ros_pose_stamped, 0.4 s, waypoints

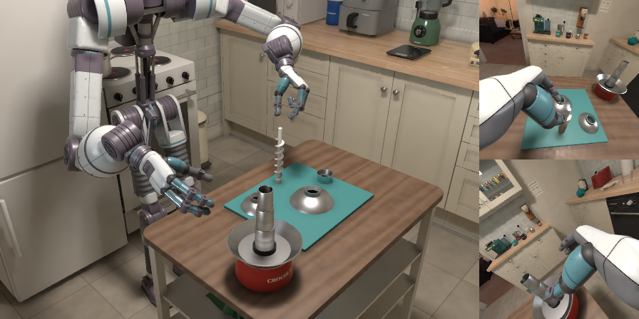R 758 -325 297, 55 69 -46, 78 -62 0, 100, tips 21 -3 153, 30 118 155, 6 118 155. L 526 193 271, 16 -59 -79, -96 -26 1, 17, tips 21 -32 153, 23 -84 155, 9 -54 93. Base. Camera 1543 -893 929, -66 57 -49, 66 75 -1
right_pose: {position: {x: 0.7581, y: -0.3253, z: 0.2969}, orientation: {x: -0.769, y: -0.372, z: -0.468, w: 0.225}}
right_gripper: {position: 0.1002}
right_thumb: {thumb_x: 0.0213, thumb_y: -0.0025, thumb_z: 0.1531}
right_index: {index_x: 0.0299, index_y: 0.1180, index_z: 0.1548}
right_middle: {middle_x: 0.0057, middle_y: 0.1180, middle_z: 0.1547}
left_pose: {position: {x: 0.5259, y: 0.1933, z: 0.2709}, orientation: {x: 0.754, y: -0.574, z: 0.253, w: 0.197}}
left_gripper: {position: 0.0168}
left_thumb: {thumb_x: 0.0213, thumb_y: -0.0320, thumb_z: 0.1531}
left_index: {index_x: 0.0231, index_y: -0.0838, index_z: 0.1547}
left_middle: {middle_x: 0.0087, middle_y: -0.0544, middle_z: 0.0929}
base: {forward: 0.0000, left: 0.0000, turn_left: 0.000}

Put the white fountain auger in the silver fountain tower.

right_pose: {position: {x: 0.7599, y: -0.3259, z: 0.2979}, orientation: {x: -0.769, y: -0.372, z: -0.468, w: 0.225}}
right_gripper: {position: 0.0997}
right_thumb: {thumb_x: 0.0214, thumb_y: -0.0016, thumb_z: 0.1531}
right_index: {index_x: 0.0299, index_y: 0.1175, index_z: 0.1548}
right_middle: {middle_x: 0.0057, middle_y: 0.1176, middle_z: 0.1547}
left_pose: {position: {x: 0.5371, y: 0.1659, z: 0.2252}, orientation: {x: 0.754, y: -0.573, z: 0.252, w: 0.197}}
left_gripper: {position: 0.0172}
left_thumb: {thumb_x: 0.0213, thumb_y: -0.0314, thumb_z: 0.1535}
left_index: {index_x: 0.0230, index_y: -0.0840, index_z: 0.1547}
left_middle: {middle_x: 0.0086, middle_y: -0.0547, middle_z: 0.0931}
